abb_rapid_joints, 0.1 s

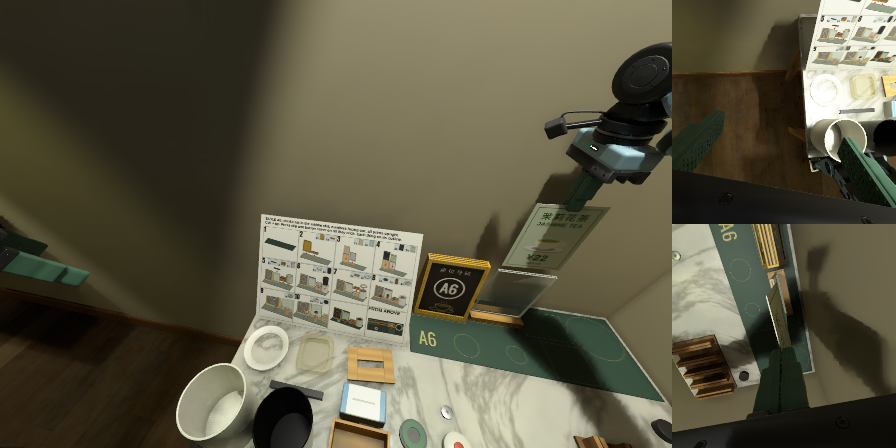R joints 122 43 -83 65 88 -108 -65, 587 -387 388, 3 -6 -100, 100 -7 3, 0. L joints 145 99 -92 130 -78 94 -166, 343 421 393, 39 -15 -91, -35 -94 1, 110. Torso joints 461. Base. Camera 165 10 633, 78 9 -62, 12 -99 0
T_ROB_R: MoveAbsJ [121.9,43.4,-82.9,65.0,87.9,-107.6,-64.7], vmax, fine, tool0;
T_ROB_R: g_MoveTo 0.0;
T_ROB_L: MoveAbsJ [144.7,98.5,-92.0,129.7,-77.9,93.9,-166.0], vmax, fine, tool0;
T_ROB_L: g_MoveTo 110.0;
Set_torso [461.1];
Set_base [0.0,0.0,0.0];

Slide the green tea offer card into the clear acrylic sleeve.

T_ROB_R: MoveAbsJ [121.7,44.0,-82.7,66.3,88.0,-107.6,-64.1], vmax, fine, tool0;
